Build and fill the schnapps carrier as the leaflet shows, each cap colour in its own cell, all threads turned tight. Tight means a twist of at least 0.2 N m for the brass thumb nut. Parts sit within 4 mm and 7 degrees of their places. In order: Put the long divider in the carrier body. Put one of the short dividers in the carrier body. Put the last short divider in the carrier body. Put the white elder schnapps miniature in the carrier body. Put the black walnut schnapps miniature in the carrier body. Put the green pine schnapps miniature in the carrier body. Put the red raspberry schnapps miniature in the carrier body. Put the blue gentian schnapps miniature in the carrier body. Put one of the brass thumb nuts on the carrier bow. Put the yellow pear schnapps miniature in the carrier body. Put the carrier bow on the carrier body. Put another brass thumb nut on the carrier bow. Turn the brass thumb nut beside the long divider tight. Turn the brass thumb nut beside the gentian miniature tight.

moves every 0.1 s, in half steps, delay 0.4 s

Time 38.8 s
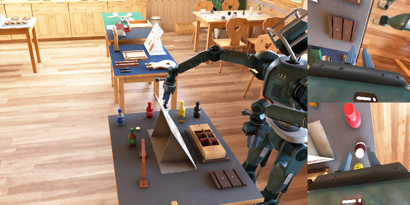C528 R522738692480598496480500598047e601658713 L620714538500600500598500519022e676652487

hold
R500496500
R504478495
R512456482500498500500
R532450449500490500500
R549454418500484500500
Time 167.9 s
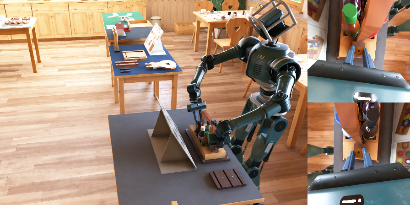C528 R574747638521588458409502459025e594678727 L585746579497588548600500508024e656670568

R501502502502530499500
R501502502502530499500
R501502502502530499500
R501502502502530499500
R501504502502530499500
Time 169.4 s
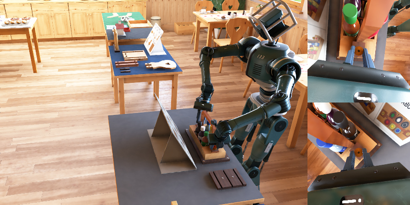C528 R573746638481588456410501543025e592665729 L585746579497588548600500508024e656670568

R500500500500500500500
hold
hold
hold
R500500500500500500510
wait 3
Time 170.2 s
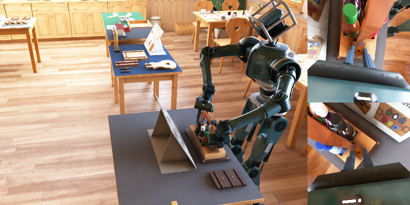C528 R573746638477588458414501551025e592664728 L585746579497588548600500508024e656670568

R500500500502494499500
R501502502502476499500
R501502502500458500500
R498502501500452500500
R500500500499452498500
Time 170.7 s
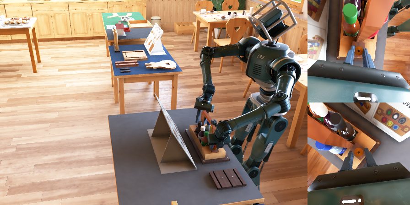C528 R573746638477588458414501550035e592664728 L585746579497588548600500508024e656670568

R502498499500452500500
R497500507498458501500
R490500527498476501500
R484500536500492500500
R491500504
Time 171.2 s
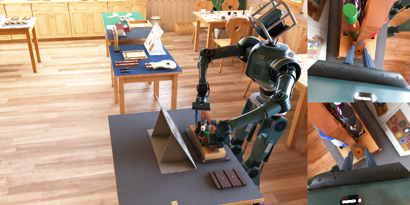C528 R573747638496588453401502514035e591669732 L585746579497588548600500508024e656670568

R498500467
R502500452
R502502454
R512504476
R524502500
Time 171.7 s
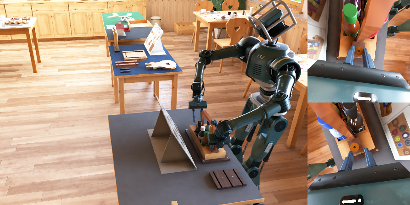C528 R571746641503588453400502498036e591673736 L585746579497588548600500508024e656670568

R518500524
R506500543
R505500551
R500500547
R483500525
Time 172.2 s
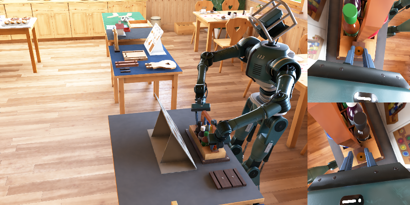C528 R574747634503588453400502498035e592674729 L585746579496588548600500508024e656670567

R473500500
R484500475
R497500458
R502500452
R506504451
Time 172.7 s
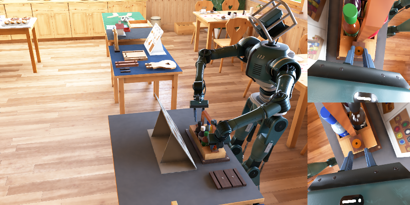C528 R572747645502588453400502498035e590672739 L585746579497588548600500508024e656670568

R519510462
R528516480e501494492
R517506520
R503498538
R496500522
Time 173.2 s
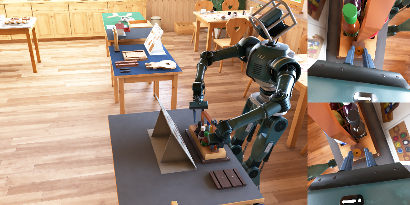C528 R572745636504588453400503497035e592673730 L585746579496588547600500508024e656670568

R492498503502492499500
R492496496500466500500
R496498498500444500500
R498500501500436500500
R500498500498442501500
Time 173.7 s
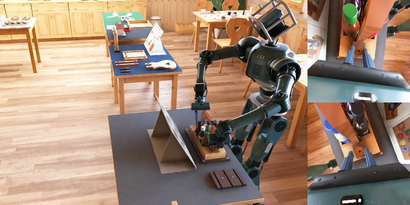C528 R575747638502588452400502498035e591672733 L585746579497588548600499508024e656670568

R502500499498468501500
R500500500
R498500501500498500500
hold
hold
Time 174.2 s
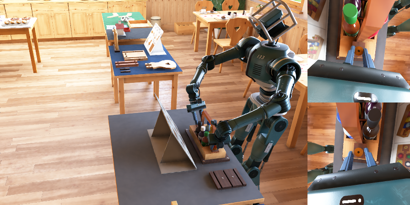C528 R574746638524588459412502452035e595679725 L585746579497588548600499508024e656670568

R500500500500500500466
hold
hold
R500500500
R500500500500504500500
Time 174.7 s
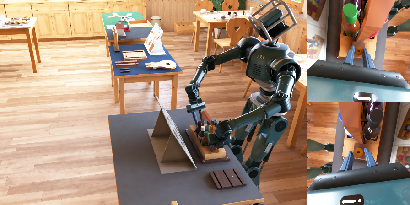C528 R574747638525588460413502450034e595679724 L585746579497588548600499508024e656670568

R500500500501516502500
R500500500500528500500
R498500501500532500500
R498502501500530500500
R498502501500530500500
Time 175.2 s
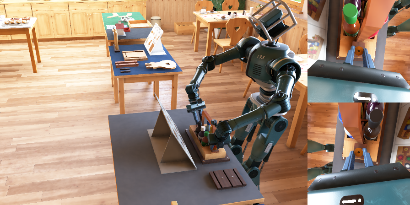C528 R574747638524588459412502452026e595679724 L585746579497588548600499508024e656670568

R500502500500530500500
R499502498500528500500
R500502500500530497500
R498502501500532497500
R500502500502530499500
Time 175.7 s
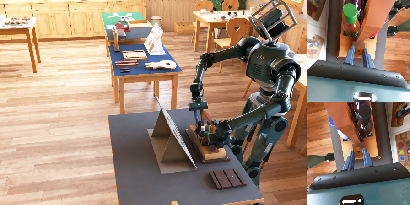C528 R574746638511588454402501480025e592676731 L585746579497588548600499508024e656670568

R500500500500500500500 L500500500
hold
hold
hold
hold
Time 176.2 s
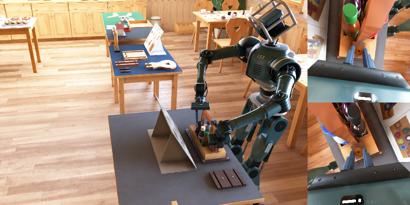C528 R574746638500588453400501503025e591671732 L585746579497588548600499508024e656670568

R500500500500500500513 L500500500500500500513
hold
hold
hold
hold
R501488504 L502488499
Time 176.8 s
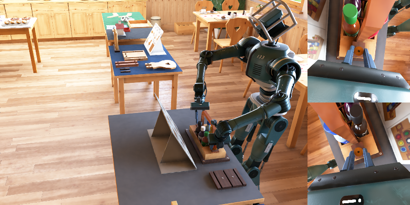C528 R574746638502588453400502498031e591672732 L585746579497588548600499508033e656670568

R501466512503500500500 L504466499
R506456543506498501500 L521444495494498499500
R514458581511496502500 L548430488487496499500
R519466608514494502500 L575434480480496497500
R521470618516494501500 L596448475476494498500
